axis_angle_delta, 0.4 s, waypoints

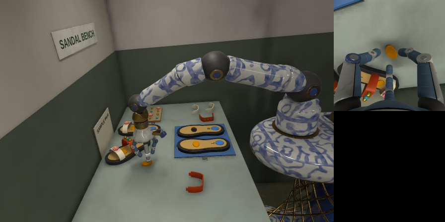R 661 -20 50, -1 -1 -100, 69 73 -1, 46, tips 0 -31 147, 27 16 147, -27 15 147. Base. Camera 488 747 638, 8 -89 -44, -100 -4 -9

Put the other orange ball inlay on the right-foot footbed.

position: 0.6 0.0 -2.2; rotation: 0.20 -0.76 0.62 0.9; gripper: 4.6; thumb: 0.0 0.0 0.0; index: 0.0 0.0 0.0; middle: 0.0 0.0 0.0
base: 0.0 0.0 0.0
